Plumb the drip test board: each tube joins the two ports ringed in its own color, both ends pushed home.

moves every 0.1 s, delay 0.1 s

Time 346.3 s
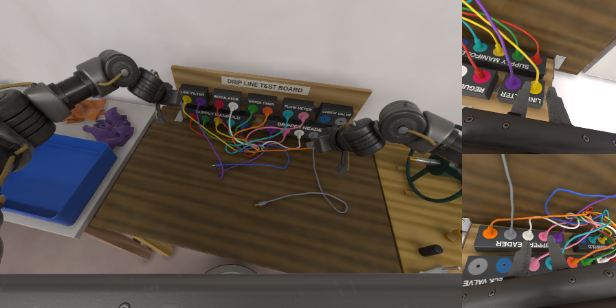C555 R571639358480581555406501465029e637582287 L448628401513580558402500522028e393570320 E500554

R481509482500479501500
R482509482499479500500
R482509482499479500500
R482510483500479500500
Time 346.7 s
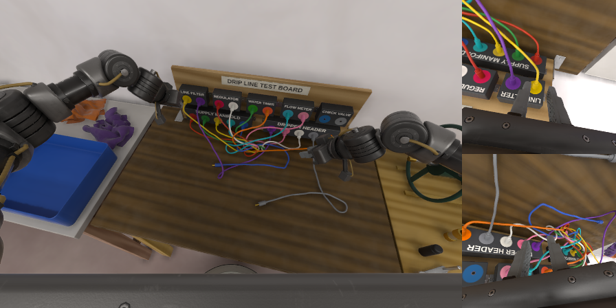C555 R564642352467582548418500443029e638583284 L448628401513580558402500522028e392570320 E500554

R482510482500479501500
R482510482500478500500
R482510482500479500500
R482510482500479500500
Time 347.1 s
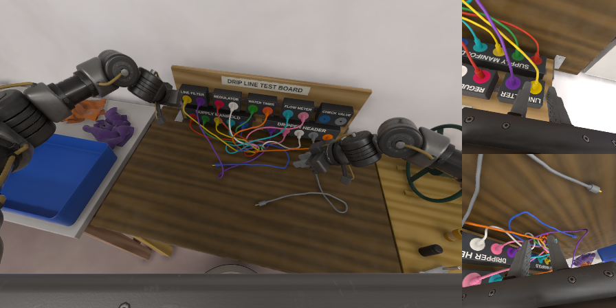C555 R557646346455582537437500422029e638585283 L448628401513580558402500522028e392570320 E500554

R482510482499479500500
R482510482499478500500
R482510482500479500500
R483511481500479500500
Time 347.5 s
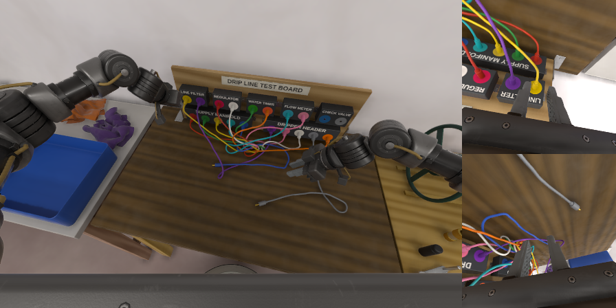C555 R550650339447582522462500408029e636587285 L448628401513580558402500522028e393570320 E500554

R483510481500479500500e490502512
R483510482499478500500
R483510482500478500500
R482510482500479500500
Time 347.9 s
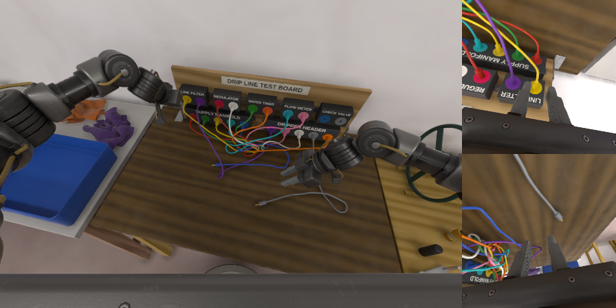C555 R544654332443582506489500401029e632588289 L448628401513580558402500522028e392570320 E500554

R483511482500479500500
R483512482499479500500
R484514484500482500500
R486516487500487500500
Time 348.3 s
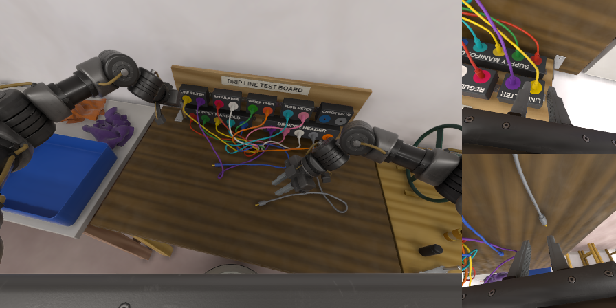C555 R536659324443582489520500402029e624592296 L448628401513580558402500522028e393570320 E500554

R490516491500492499500
R494514495
R496509498500500500500
hold
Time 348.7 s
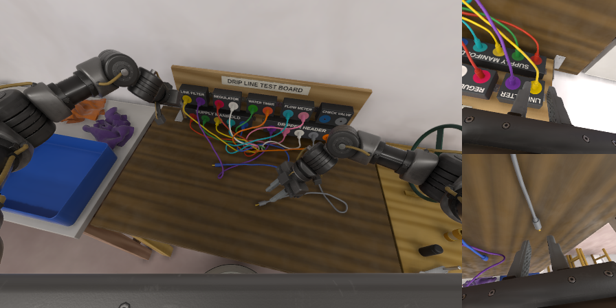C555 R533664322445582485527500404029e621594298 L448628401513580558402500522028e393570320 E500554

hold
hold
hold
R496511499500499500500
R491522498500498500500
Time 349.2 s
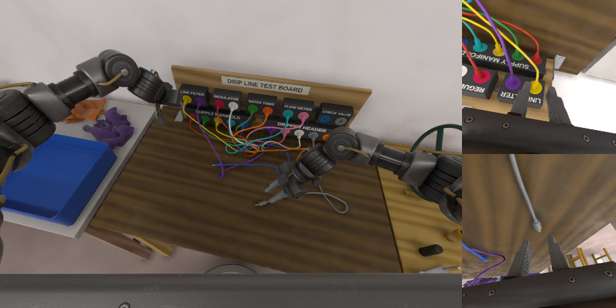C555 R533666322445582485526500404029e620595298 L448628401513580558402500522028e393570320 E500554

R489529497500497500500
R491528498
R495523499
R498517499
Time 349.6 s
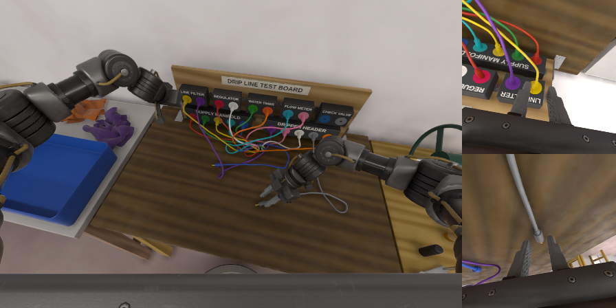C555 R529677321445582483529500404029e615601298 L448628401513580558402500522028e393570320 E500554

R499508500
hold
hold
R500500500500500500471
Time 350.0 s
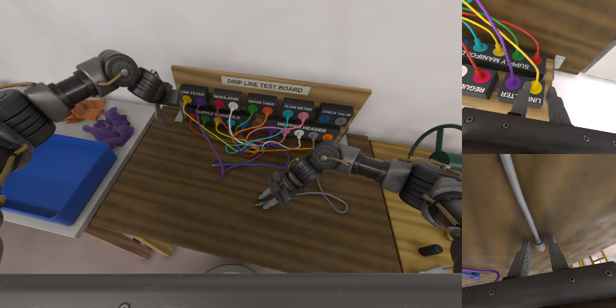C555 R529679321445582483529500404029e614602298 L448628401513580558402500522028e392570320 E500554

hold
hold
hold
hold
hold
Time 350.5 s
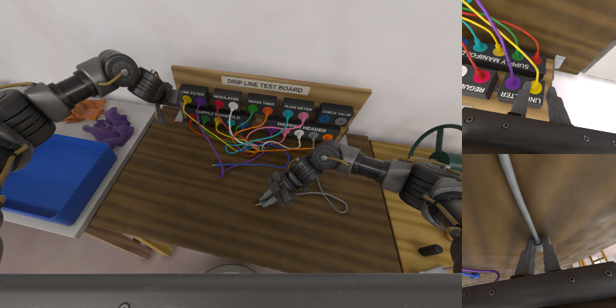C555 R529679321445582483529500404014e614602298 L448628401513580558402500522028e393570320 E500554

R506491501
R513480503
R517462506
R516449506
R512441504e519466506
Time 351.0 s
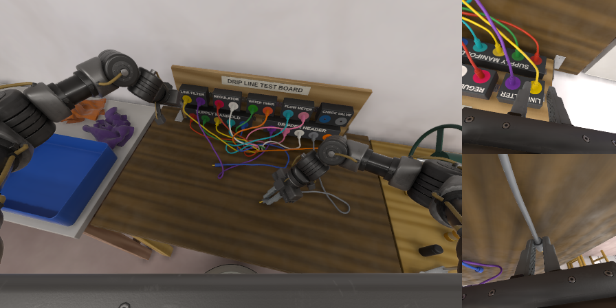C555 R534669322445582484529500404014e620595298 L448628401513580558402500522028e392570320 E500554

R510440503499501500500
R511440505499504500500
R514444509500508500500
R519455514500514500500
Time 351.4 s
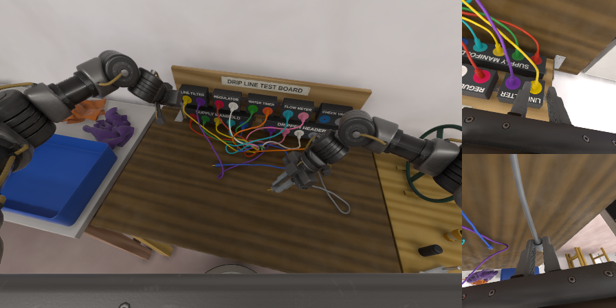C555 R538650324445582485527500404014e625586299 L448628401513580558402500522028e393570320 E500554

R522470516500518500500
R523483517500520500500
R522488518500521500500
R522491518500521500500
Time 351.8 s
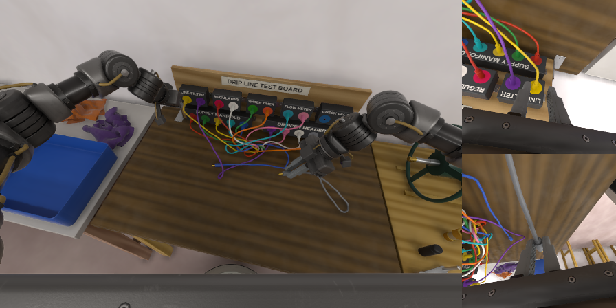C555 R545636330443582497505500400014e633578294 L448628401513580558402500522028e392570320 E500554

R522492519500521500500
R523492518500521500500
R523491518500522500500
R523491518500522500500
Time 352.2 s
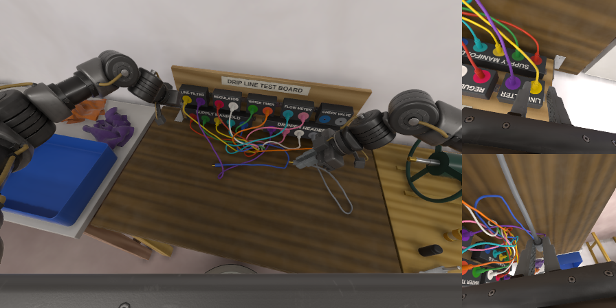C555 R555632337445582515474500403014e640576286 L448628401513580558402500522028e393570320 E500554

R523491518500521500500
R522492518501521500500
R523492518501521499500
R523494517500521499500
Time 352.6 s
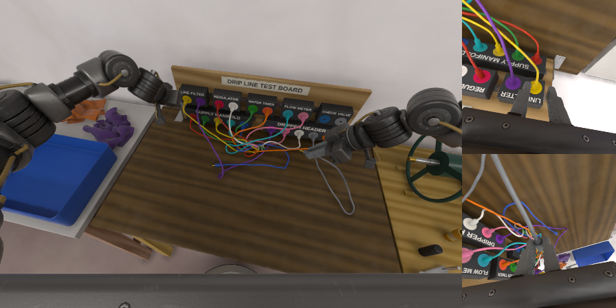C555 R564629344451582530448500415014e643574282 L448628401513580558402500522028e393570320 E500554

R524494518500521500500
R523497517500521500500
R524499518500522500500
R523502517500522499500e501497500
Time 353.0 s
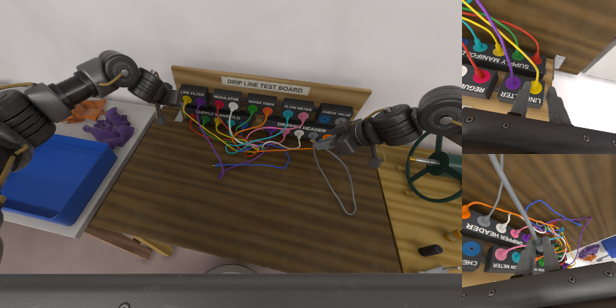C555 R572627350460582541428500430014e645572280 L448628401513580558402500522028e393570320 E500554

R524503517500522499500
R523503517500521499500
R523503517500521500500
R523503517500521500500
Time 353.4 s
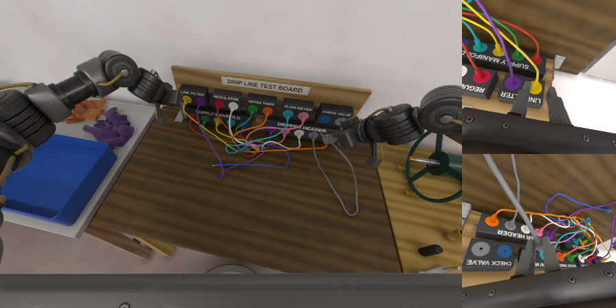C555 R581628357474582550411500453014e645572280 L448628401513580558402500522028e393570320 E500554

R524504517500521500500
R524503517500521500500
R524503517500521499500
R524503516500521499500
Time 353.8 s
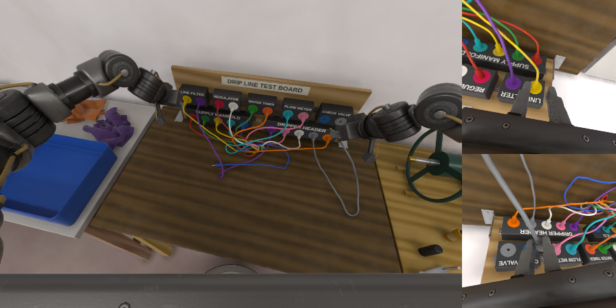C555 R590629363488582556402500480014e643573283 L448628401513580558402500522028e392570320 E500554

R523504517500521499500
R524506518500522500500
R524509520500521500500
R518515521501515500500
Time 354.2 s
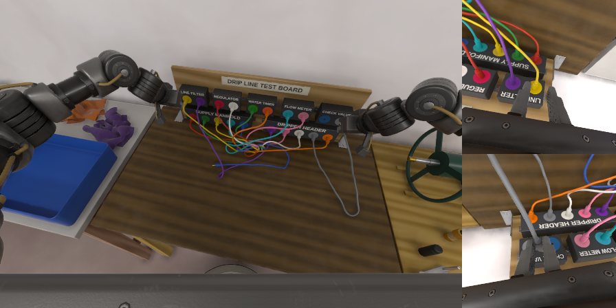C555 R601631371506582556401500512014e639574289 L448628401513580558402500522028e393570320 E500554

R512521520501508499500
R506521515
R503516510
R501508505
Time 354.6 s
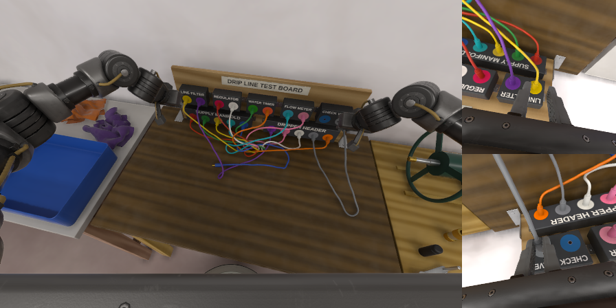C555 R605638378513582556403500522014e636577291 L448628401513580558402500522028e393570320 E500554

hold
hold
hold
hold
R501500503
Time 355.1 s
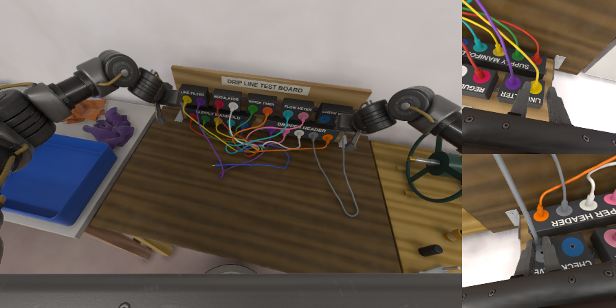C555 R606640379513582556402500522014e636579291 L448628401513580558402500522028e393570320 E500554

R501500506e498496505
R501500508
R501500508
R501500508
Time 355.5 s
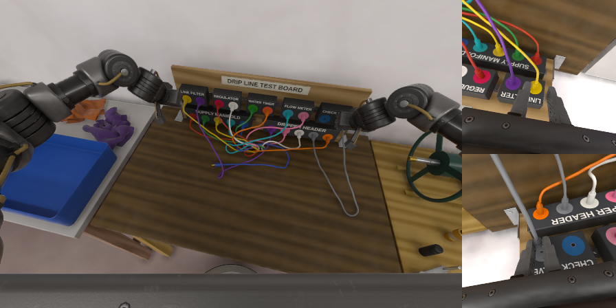C555 R606640382513582556402500522014e635577293 L448628401513580558402500522028e393570320 E500554

R502499508
R501499508
R500500505500500500500
R500500504
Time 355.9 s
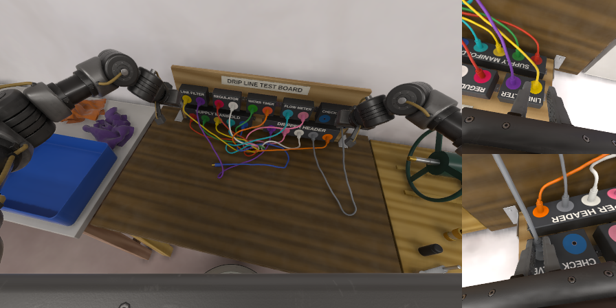C555 R607640384513582555402501522014e634577295 L448628401513580558402500522028e392570320 E500554

hold
hold
R501500506
R502500510502500500500
